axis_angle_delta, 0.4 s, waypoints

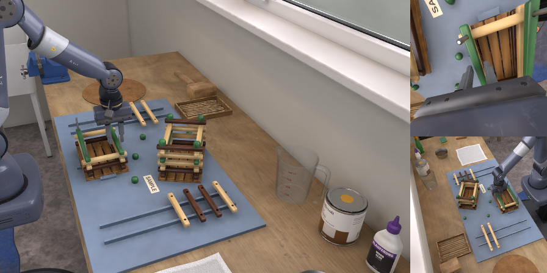R 430 46 93, 0 1 -100, -100 1 0, 27. Base. Camera 237 -1071 794, 36 77 -53, 91 -41 2

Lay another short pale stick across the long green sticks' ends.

position: 0.3 -1.1 4.9; rotation: -0.28 -0.96 0.00 0.4; gripper: 4.0
base: 0.0 0.0 0.0
